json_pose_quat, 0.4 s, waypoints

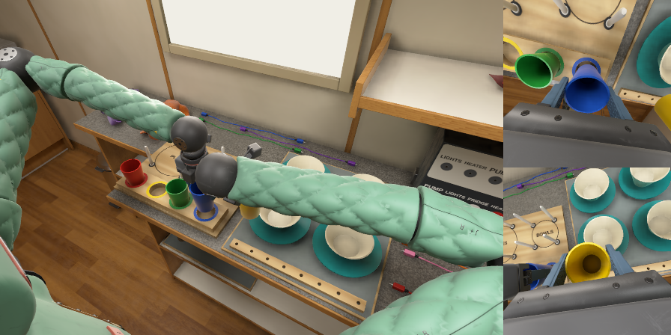R 567 -76 202, 59 0 -81, 0 -100 0, 67. L 553 85 132, 1 0 -100, 0 -100 0, 67. Base. Camera 137 -334 765, 62 37 -69, 49 -87 -3
{"right": {"position": [0.567, -0.076, 0.202], "rotation": [0.001, 0.950, 0.001, 0.311], "gripper": 0.067}, "left": {"position": [0.553, 0.085, 0.132], "rotation": [0.000, -1.000, -0.002, -0.004], "gripper": 0.067}, "base": [0.000, 0.000, 0.000]}

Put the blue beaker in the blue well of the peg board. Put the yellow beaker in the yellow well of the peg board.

{"right": {"position": [0.563, -0.074, 0.190], "rotation": [0.001, 0.951, 0.000, 0.309], "gripper": 0.063}, "left": {"position": [0.550, 0.086, 0.121], "rotation": [0.001, -1.000, -0.001, -0.001], "gripper": 0.063}}
